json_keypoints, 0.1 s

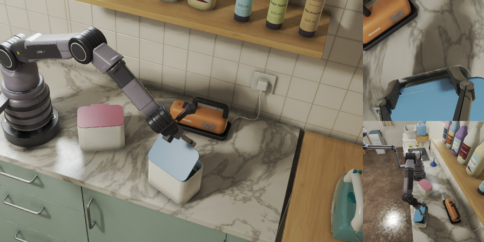R 594 -31 204, 22 56 -80, 93 -36 0, 63. Camera 859 -1034 1248, -19 70 -68, 94 32 6
{"arm": {"points": [567.5, -98.3, 300.6, 554.8, -16.2, 204.5, 632.4, -46.5, 204.4]}}

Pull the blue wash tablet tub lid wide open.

{"arm": {"points": [552.0, -138.6, 319.2, 544.9, -51.5, 228.3, 616.8, -79.6, 228.6]}}
